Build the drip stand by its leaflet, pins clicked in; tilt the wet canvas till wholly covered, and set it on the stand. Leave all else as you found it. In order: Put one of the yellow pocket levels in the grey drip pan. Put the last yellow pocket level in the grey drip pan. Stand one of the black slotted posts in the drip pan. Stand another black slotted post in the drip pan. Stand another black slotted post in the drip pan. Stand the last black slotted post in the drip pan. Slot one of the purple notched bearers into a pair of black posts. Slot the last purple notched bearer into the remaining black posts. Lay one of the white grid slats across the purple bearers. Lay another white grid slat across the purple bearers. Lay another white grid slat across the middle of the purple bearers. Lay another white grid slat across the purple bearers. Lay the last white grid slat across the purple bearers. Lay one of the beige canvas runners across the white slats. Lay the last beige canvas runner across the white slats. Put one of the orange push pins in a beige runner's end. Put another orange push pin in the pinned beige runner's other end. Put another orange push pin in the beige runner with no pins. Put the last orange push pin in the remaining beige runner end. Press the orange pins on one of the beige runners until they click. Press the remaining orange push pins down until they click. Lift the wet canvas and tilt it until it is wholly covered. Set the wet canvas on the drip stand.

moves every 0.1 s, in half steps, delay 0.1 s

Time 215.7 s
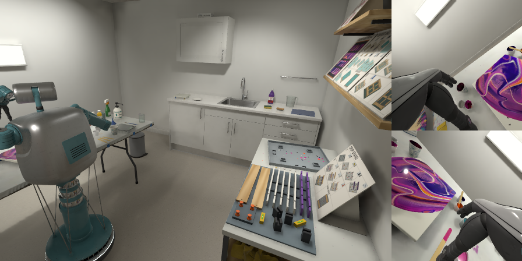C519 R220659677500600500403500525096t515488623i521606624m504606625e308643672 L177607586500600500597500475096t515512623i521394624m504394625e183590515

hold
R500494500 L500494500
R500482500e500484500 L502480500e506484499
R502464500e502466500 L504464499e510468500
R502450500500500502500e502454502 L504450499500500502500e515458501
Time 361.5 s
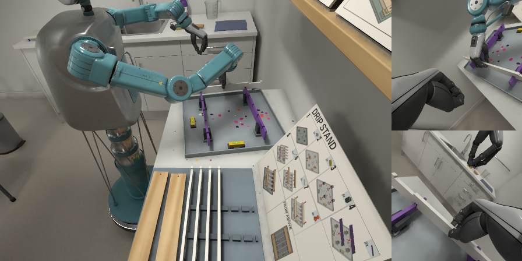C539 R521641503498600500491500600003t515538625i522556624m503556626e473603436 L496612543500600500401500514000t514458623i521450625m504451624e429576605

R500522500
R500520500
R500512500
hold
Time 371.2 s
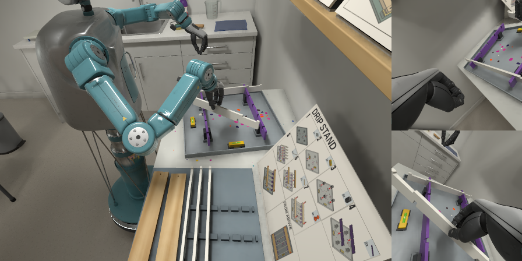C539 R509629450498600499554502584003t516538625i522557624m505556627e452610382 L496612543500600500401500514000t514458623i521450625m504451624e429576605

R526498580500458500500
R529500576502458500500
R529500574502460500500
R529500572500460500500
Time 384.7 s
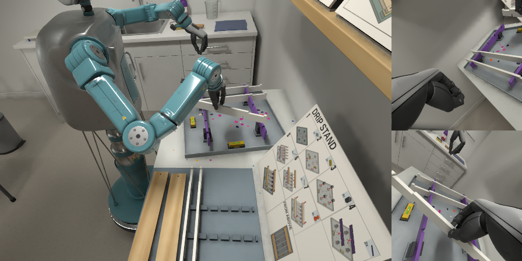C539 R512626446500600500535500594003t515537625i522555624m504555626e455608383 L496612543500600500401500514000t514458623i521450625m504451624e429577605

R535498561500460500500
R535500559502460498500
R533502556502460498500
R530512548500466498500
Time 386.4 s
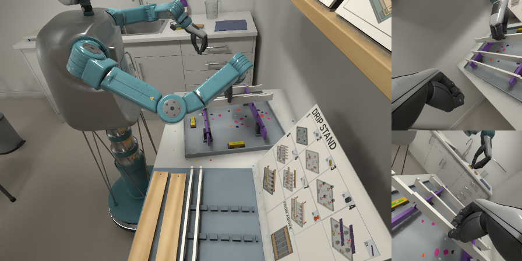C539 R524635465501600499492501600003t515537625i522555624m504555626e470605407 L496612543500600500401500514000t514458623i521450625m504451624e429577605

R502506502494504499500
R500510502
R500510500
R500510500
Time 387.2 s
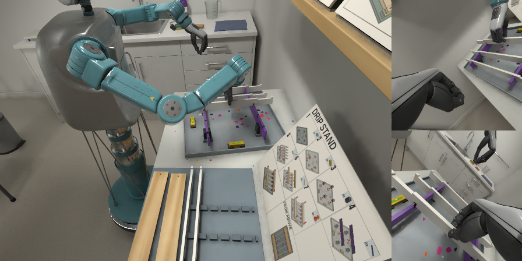C539 R524640465501600496494504600003t515537625i522555624m504555626e470606407 L496612543500600500401500514000t514458623i521450625m504451624e429577605

R500522500
R498522500
R500520500
R500512500
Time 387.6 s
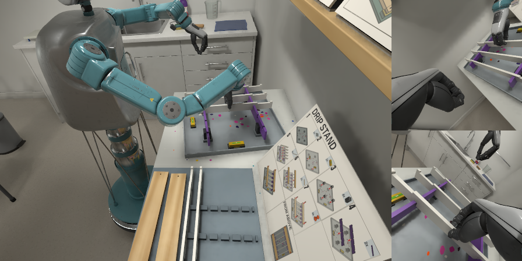C539 R524645465501600496494504600003t515537625i522555624m504555626e469608408 L496612543500600500401500514000t514458623i521450625m504451624e429577605

hold
hold
hold
hold
Re499508512
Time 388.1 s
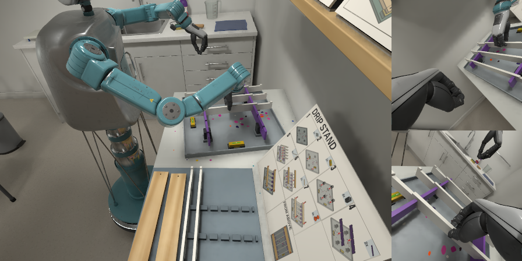C539 R524645465501600496493504600003t515537625i522555624m504555626e469608407 L496612543500600500401500514000t514458623i521450625m504451624e429577605

Re493520525
Re489526537
Re489528543
Re490526547
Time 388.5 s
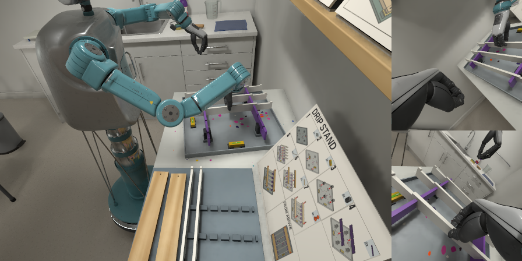C539 R524645465501600497493504600003t515537625i522555624m504555626e467613414 L496612543500600500401500514000t514458623i521450625m504451624e429576605

Re490522549
Re490518551
Re492512545
hold
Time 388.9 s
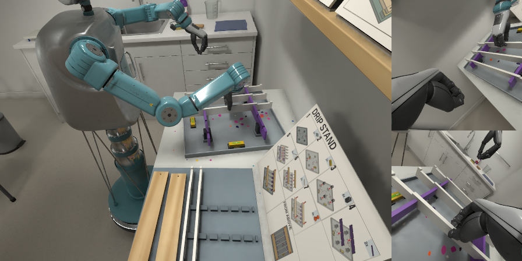C539 R524645465501600497494503600003t515537625i522555624m504555626e464617424 L496612543500600500401500514000t514458623i521450625m504451624e429576605

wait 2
Rt500504499i499496499m500499500
Rt500501500i500499500m500499500
R502494500t500499500i500501500m500501500
R502484500t500499500i500502500m500502500e507494493
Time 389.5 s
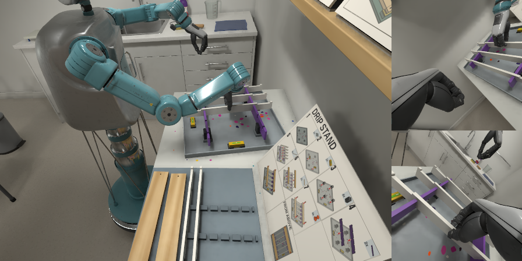C539 R524645465501600496493504600006t515535626i522556625m504556627e464617425 L496612543500600500401500514000t514458623i521450625m504451624e429576605

R502464496t500499499i500502499m500502499e513484477
R503450488500504500500t500498500i500503500m500503500e518476466
R510458469500510500500t500493499i500508500m500507499e513480463
R519474446502518500500t500495499i500507501
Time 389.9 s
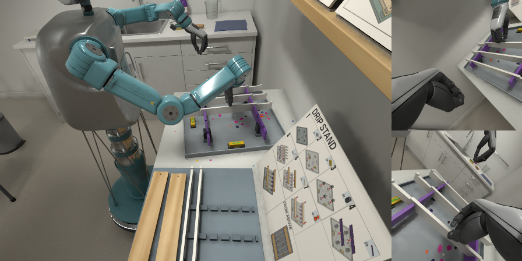C539 R525637462501600496497504600012t515533625i522560624m504560626e467613419 L496612543500600500401500514000t514458623i521450625m504451624e429576605

R526490417502526502500t500497499i500504501m500504499
R529498393502534500500i500500501
R527500378500540500500
R522500374500544500500
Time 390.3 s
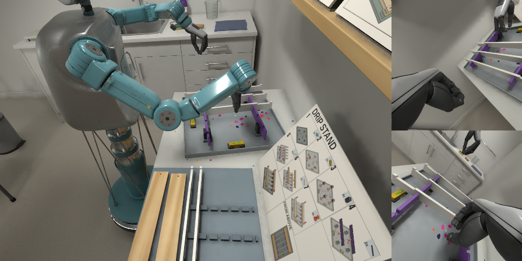C539 R531635442500600497520503598019t515530624i522563625m504564625e465612408 L496612543500600500401500514000t514458623i521450625m504451624e429576605

R516500373500546500500t500501500
R507500374500546500500
R499500377500544500500
R491500378500544500500e460510451
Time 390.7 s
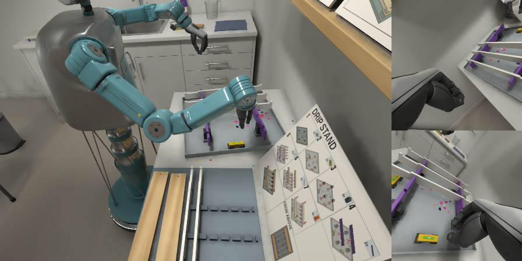C539 R532635416498600498550503586018t515530624i522563625m504564625e459613395 L496612543500600500401500514000t514458623i521450625m504451624e429576605

R482500381500546498500e455514454
R474502384500546498500e451514456
R464500387500544500500e447514457
R457500388500544500500
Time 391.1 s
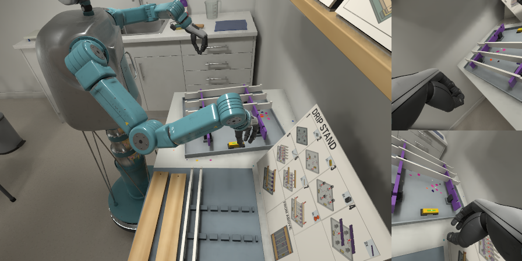C539 R527635391499600499575501566018t515531624i522563625m504564625e449616386 L496612543500600500401500514000t514458623i521450625m504451624e429576605

R449500393500544500500
R442500394498546500500
R432500397498546500500
R424500400500544500500
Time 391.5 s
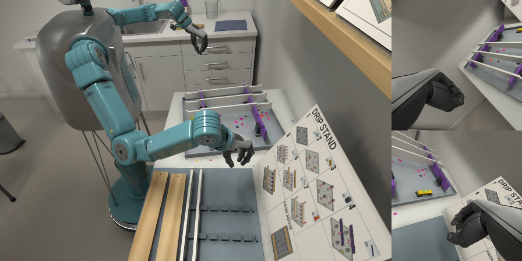C539 R516635369499600499593501538018t515531624i522563625m504564625e436619379 L496612543500600500401500514000t514458623i521450625m504451624e429576605

R417502403500544500500e437520490
R412502409500544500500e440520497
R412506417500540500500e441520501
R414514427500536502500e445518505
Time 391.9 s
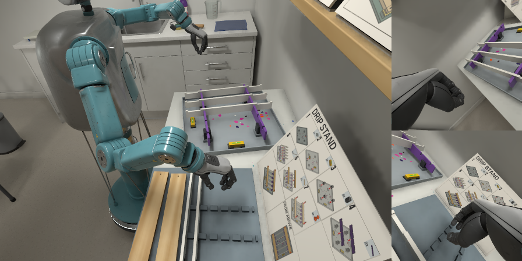C539 R498635350501600500600499508018t515531624i522563625m504564625e423623378 L496612543500600500401500514000t514458623i521450625m504451624e429577605

R430528445500528502500
R450538464500518502500
R474536483500510502500
R489524493
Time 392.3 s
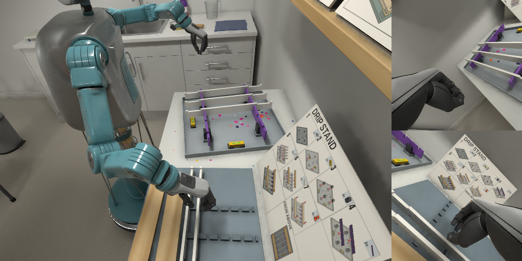C539 R487642341500600501600500492018t515531624i522563625m504564625e415627380 L496612543500600500401500514000t514458623i521450625m504451624e429576605

R498512498
hold
hold
hold
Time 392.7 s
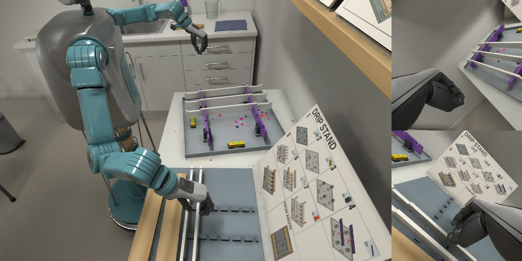C539 R486643341499600500600501492018t515531624i522563625m504564625e415627380 L496612543500600500401500514000t514458623i521450625m504451624e429576605

hold
R502512500
R502528500498502498500
R502540500
R500544500
R500540500
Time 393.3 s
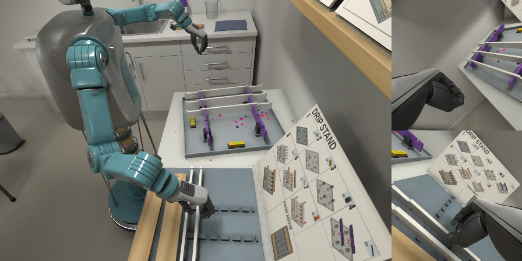C539 R487649341500600500600500491018t515531624i522563625m504564625e413629383 L496612543500600500401500514000t514458623i521450625m504451624e429576605

R500532500
R500520502
hold
R500500500
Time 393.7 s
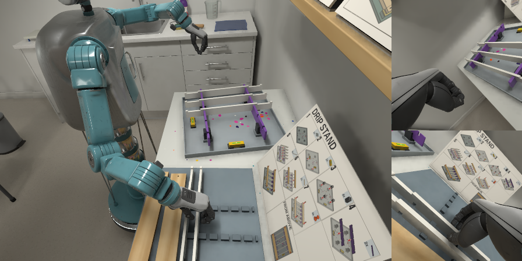C539 R487655341500600500600500491018t515531624i522563625m504564625e412630385 L496612543500600500401500514000t514458623i521450625m504451624e429576605

hold
hold
Rt500507500i500493499m500496501
hold
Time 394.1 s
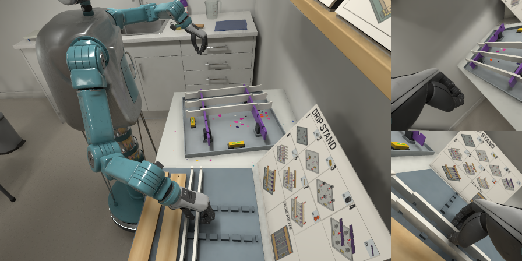C539 R487655341500600500600500491016t515532624i522562625m504563625e412630385 L496612543500600500401500514000t514458623i521450625m504451624e429576605

Rt501507499i500493498m500496500
Rt501508499i499493498m500495500
Rt501510498i499492497m500495500
Rt501511498i499492497m500495500
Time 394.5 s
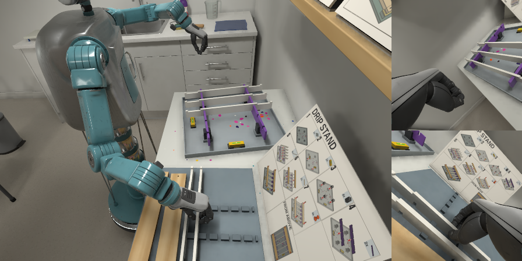C539 R487655341500600500600500491005t516537625i521556624m504557626e412630385 L496612543500600500401500514000t514458623i521450625m504451624e429576605

Rt501513496i499492497m501496499
Rt501513496m501494497
Rt500514496m501492496
Rt500515495i500492497
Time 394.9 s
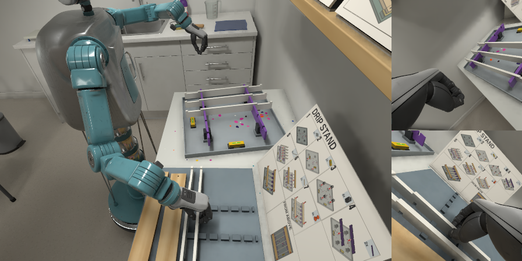C539 R487655341500600499600500491003t515538625i521556624m504556626e412630385 L496612543500600500401500514000t514458623i521450625m504451624e429576605

hold
hold
R502496500
R502490500
R500472500
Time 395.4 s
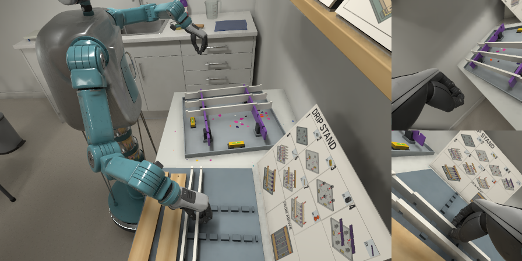C539 R487654341500600500600500491003t515538625i522556624m505556626e413630384 L496612543500600500401500514000t514458623i521450625m504451624e429576605

R500452500
R500432502500498500500
R501418506500496500500
R500410516500490500500e522476470
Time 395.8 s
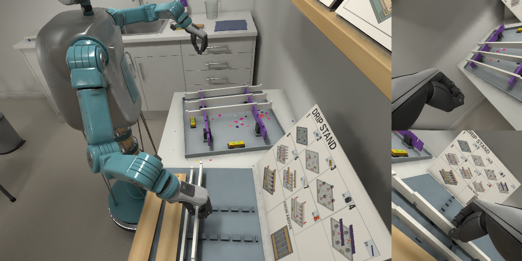C539 R487644341500600499600499492003t515538625i522556624m505556626e414627380 L496612543500600500401500514000t514458623i521450625m504451624e429576605

R497408526500482500500e520472468
R498416536500474500500e505464460
R498428546500468502500e488456452
R499448554502462502500e477456455
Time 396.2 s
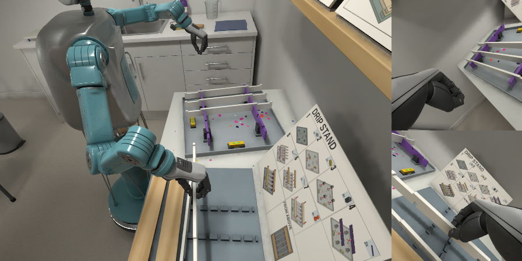C539 R487626347501600499600499506003t515538625i522556624m505556626e415620372 L496612543500600500401500514000t514458623i521450625m504451624e429576605

R501468561502460500500e473460460
R502486563502458500500e472466468
R502496563502458500500e483476478
R504500563502460500500
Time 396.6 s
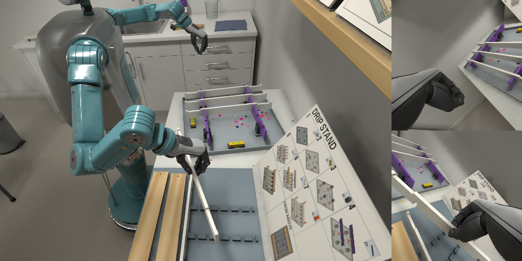C539 R487619359500600499594500534003t515538625i522556624m505556626e411613365 L496612543500600500401500514000t514458623i521450625m504451624e429576605

R506502565502460500500
R510500566500458500500
R510500566500458500500
R512500568502460500500
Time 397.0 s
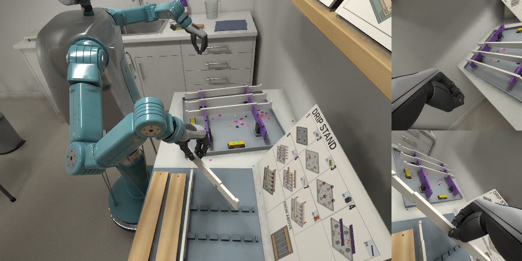C539 R488620373500600499580501560003t515538625i522556624m505556626e414611364 L496612543500600500401500514000t514458623i521450625m504451624e429577605

R514498570502460500500
R518498571502460500500
R521500573500460500500
R525500576500460498500
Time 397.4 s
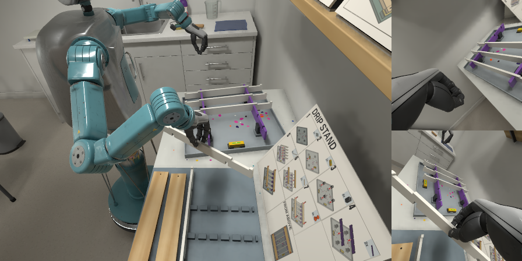C539 R491620387500600499559501581003t515538625i522556624m505556626e421607363 L496612543500600500401500514000t514458623i521450625m504451624e429577605

R527500578502460498500
R530498582502460500500
R538498585502460500500e576484519
R545500590500460500500e590498539
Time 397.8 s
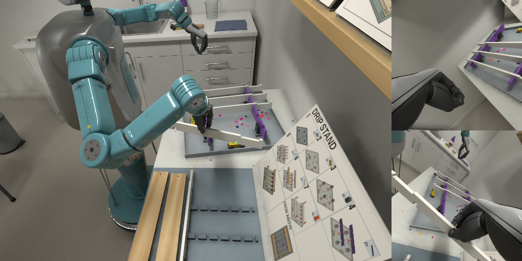C539 R497620404500600499533501594003t515538625i522556624m505556626e434603364 L496612543500600500401500514000t514458623i521450625m504451624e429576605

R553500597502460498500
R558500600502464498500
R562500598500468498500
R565510593500474500500
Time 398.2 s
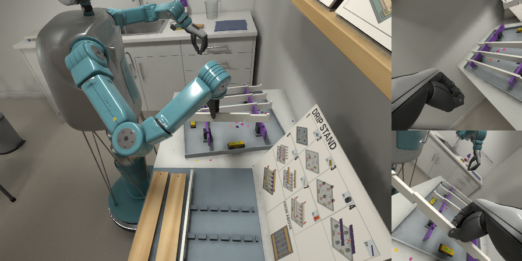C539 R508620424500600500507500600003t515538625i522556624m505556626e454604378 L496612543500600500401500514000t514458623i521450625m504451624e429577605

R568522587500478498500
R561540574500486498500
R551550559500492498500
R536552539
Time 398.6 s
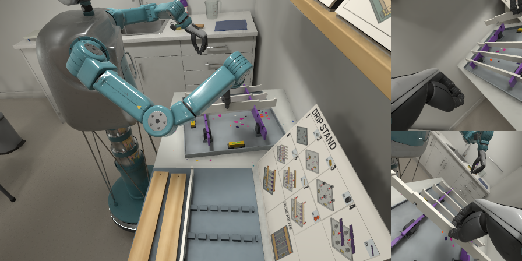C539 R521626441500600499492501600003t515538625i522556624m505556626e466603394 L496612543500600500401500514000t514458623i521450625m504451624e429577605

R521546523
R511532509
R504518502
hold
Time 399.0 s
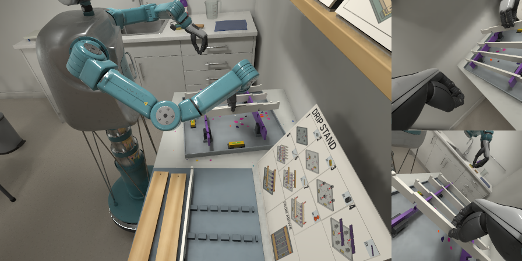C539 R525634445501600499492501600003t515538625i522556624m505556626e467605398 L496612543500600500401500514000t514458623i521450625m504451624e429577605

hold
hold
hold
hold
R498506500
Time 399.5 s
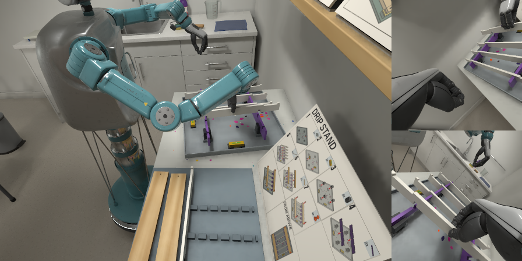C539 R525634445501600499492501600003t515538625i522556624m505556626e467605398 L496612543500600500401500514000t514458623i521450625m504451624e429577605

R498514500498502502500
R498514500
R500512502
R500510502
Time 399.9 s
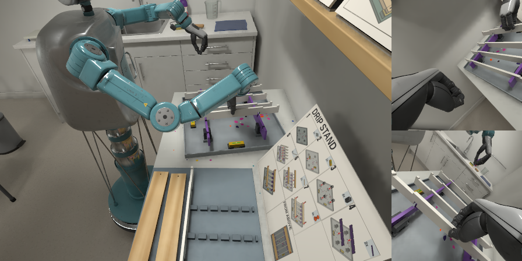C539 R525637445500600498493502600003t515538625i522556624m505556626e467606398 L496612543500600500401500514000t514458623i521450625m504451624e429577605

R500510500
R500514500
R500520500
R500522500
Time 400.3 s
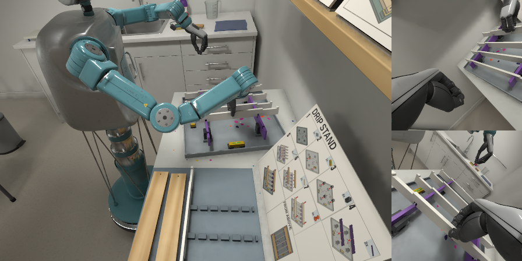C539 R525641445500600498493502600003t515538625i522556624m505556626e466607398 L496612543500600500401500514000t514458623i521450625m504451624e429577605

R500522500
R500522500
R500520500
R500514500
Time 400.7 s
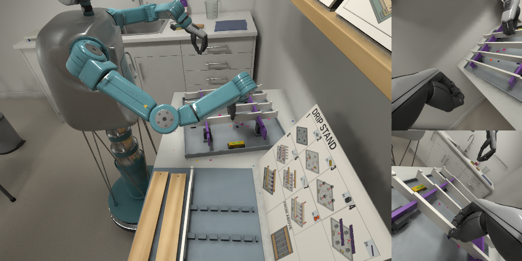C539 R525645445500600498493502600003t515538625i522556624m505556626e465608399 L496612543500600500401500514000t514458623i521450625m504451624e429577605

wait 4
Rt499503499i500496499m500499500
Rt501500500i500499500m500499500
R500494498t500499500i500501500m500501500
R498484498t500499500i500502500m500502500
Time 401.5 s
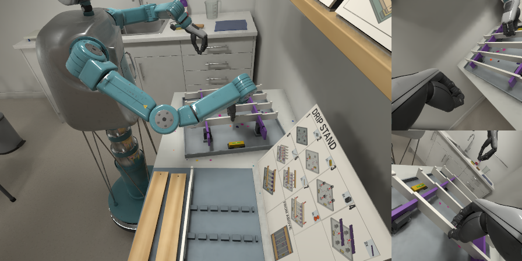C539 R525645445500600498493502600006t515536625i522557625m504557626e465608399 L496612543500600500401500514000t514458623i521450625m504451624e429577605

R499464496500502500500t500499500i500503500m500503500
R497450492502504500500t500498500i500503500m500503500
R491456479504512502500t500493499i500507500m500506499
R483472462505518505500t500494499i499505500m500504499
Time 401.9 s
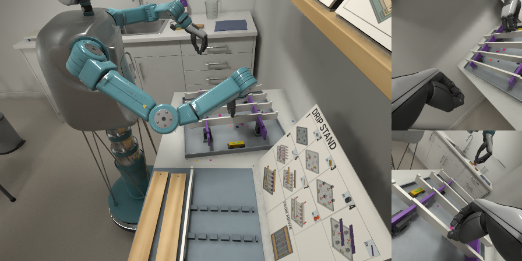C539 R524637443500600499497501600012t515534625i522561625m504561626e465607396 L496612543500600500401500514000t514458623i521450625m504451624e429577605

R475488439509528509500t500496499i499502500
R468496419515536512500
R463502409520542515500i500499501
R459502404522544515500
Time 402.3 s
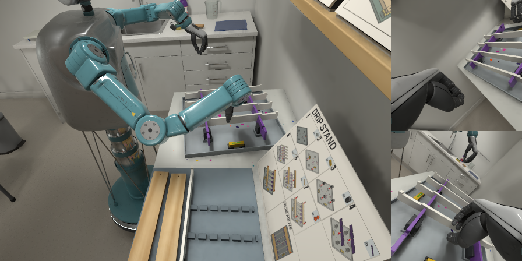C539 R517635428493599510521492597019t515530624i521563625m504563625e453609383 L496612543500600500401500514000t514458623i521450625m504451624e429577605

R460502402521544513500
R458500402519544508500
R457500404517544506500
R455502404516544504500e404506462
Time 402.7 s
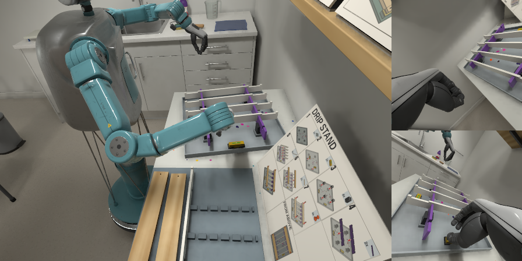C539 R509635409493596527552480583018t515530624i521563626m504563625e434610369 L496612543500600500401500514000t514458623i521450625m504451624e429577605

R455502406512542501500
R455502406506542501500
R457502408500544502500
R455502408494544501500
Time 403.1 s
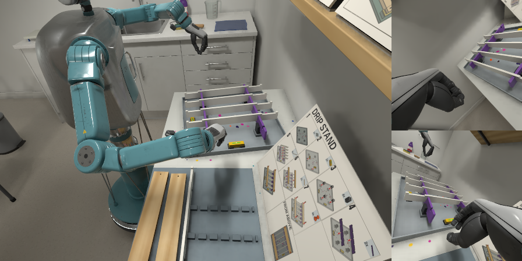C539 R499635387503594533577477559018t515530624i521563626m504563625e415612365 L496612543500600500401500514000t514458623i521450625m504451624e429576605

R455500408490544503500
R457500410485544504500
R459500410483544506500
R459502410481544508500
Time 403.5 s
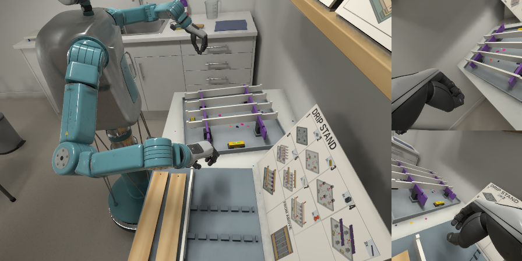C539 R491635370509597523591483537018t515530624i521563626m504563625e400613366 L496612543500600500401500514000t514458623i521450625m504451624e429576605

R459500410478544511500
R460502413478542513500
R464506417480540514500
R467514425484538514500
